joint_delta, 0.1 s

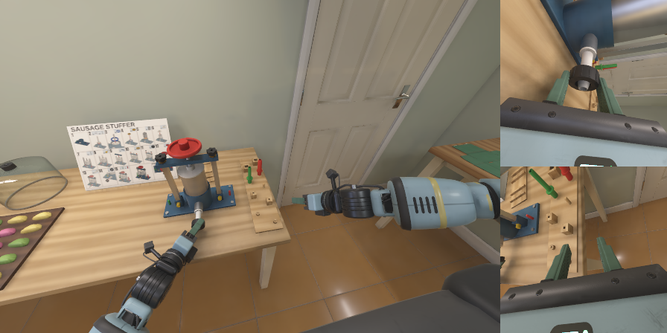R joints 115 66 -123 118 24 -30 91, 525 -283 873, 67 28 -69, 14 -96 -26, 44. L joints 24 21 -31 105 1 -21 82, 530 100 814, 86 -44 -25, -1 -50 87, 44. Torso joints 442. Base. Head -12 40. Camera 177 -18 1364, 75 -16 -64, -21 -98 0

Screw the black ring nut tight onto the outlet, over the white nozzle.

L537498491466519503498492 B500500500 E499500
